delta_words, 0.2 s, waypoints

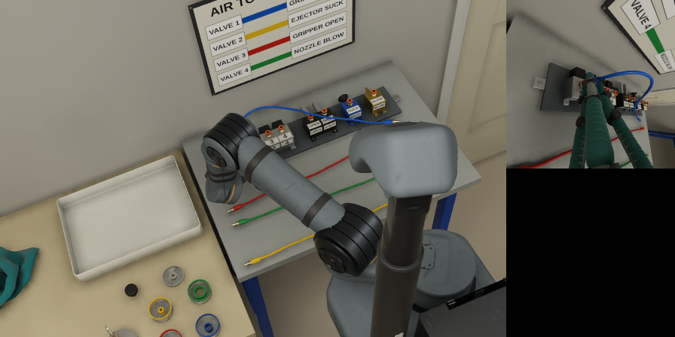R -202 1314 1024, 4 53 84, 1 -84 53, 15. Base. Camera 1403, -10 81 57, 99 13 0

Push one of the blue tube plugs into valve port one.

R down 10 near 1 tipnear 1 close 9 B500500500
